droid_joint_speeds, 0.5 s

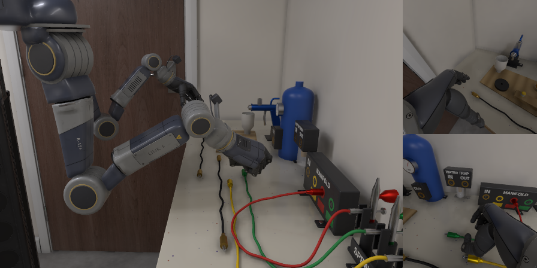R joints 42 11 -20 109 22 -73 27, 513 -286 848, 33 46 -83, 83 -56 2, 17, tips 17 25 107, 17 69 107, 6 44 75, -10 41 66, -21 39 59. L joints 7 27 -1 108 8 -90 35, 550 200 918, 22 -42 -88, -88 -47 0, 96, tips 15 12 123, 21 -106 124, 4 -106 125, -13 -107 122, -28 -104 102. Torso joints 523. Base. Camera 79 -946 1179, 39 87 -29, 91 -41 0

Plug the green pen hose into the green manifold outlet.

[0.01, 0.05, 0.00, -0.11, 0.17, -0.08, -0.23, 0.82, 0.000, 0.000, 0.000, 0.000, 0.000, 0.000, 0.000, 0.000, 0.000, 0.000, 0.000, 0.000, 0.000, 0.000, 0.000, 0.00, 0.00, 0.00, 0.00, 0.00, 0.00, 0.00, 0.00, 0.000, 0.000, 0.000, 0.000, 0.000, 0.000, 0.000, 0.000, 0.000, 0.000, 0.000, 0.000, 0.000, 0.000, 0.000, 0.000, 0.000, 0.000, 0.000]
